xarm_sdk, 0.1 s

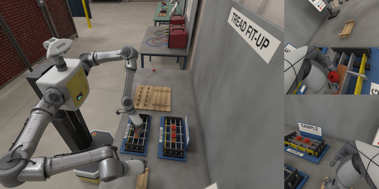R 629 -400 152, -5 50 -87, 99 10 0, 21, tips 14 25 134, 17 77 136, 7 47 80, -11 43 71. L 564 -144 62, 1 1 -100, -76 65 0, 23, tips 15 -29 134, 26 -68 135, 7 -69 136, -11 -46 60. Base. Camera 730 -753 959, -14 74 -66, 99 17 -3
right.set_servo_cartesian([628.5, -400.3, 151.8, -180.0, -30.0, 96.0])
right.set_gripper_position(172)
right.move_thumb(14.3, 24.6, 133.7)
right.move_index(16.7, 76.7, 135.7)
right.move_middle(6.5, 47.0, 79.6)
right.move_ring(-10.8, 43.4, 71.0)
left.set_servo_cartesian([564.0, -143.9, 61.6, 179.8, 0.8, -130.5])
left.set_gripper_position(190)
left.move_thumb(15.1, -29.3, 133.8)
left.move_index(25.8, -68.3, 135.3)
left.move_middle(6.6, -69.1, 135.7)
left.move_ring(-10.7, -46.0, 60.4)
base.move(0.0, 0.0, 0.0)

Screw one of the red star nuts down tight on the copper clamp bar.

right.set_servo_cartesian([628.2, -400.5, 151.8, -180.0, -29.9, 96.0])
right.set_gripper_position(175)
right.move_thumb(14.2, 24.6, 133.7)
right.move_index(17.2, 76.6, 135.6)
right.move_middle(6.2, 47.5, 79.5)
right.move_ring(-10.8, 43.3, 70.3)
left.set_servo_cartesian([564.3, -142.9, 61.7, 179.8, 0.0, -159.0])
left.set_gripper_position(68)
left.move_thumb(16.1, -49.2, 127.8)
left.move_index(24.0, -57.9, 132.1)
left.move_middle(6.3, -57.7, 131.3)
left.move_ring(-10.7, -47.1, 60.2)
base.move(0.0, 0.1, 0.0)
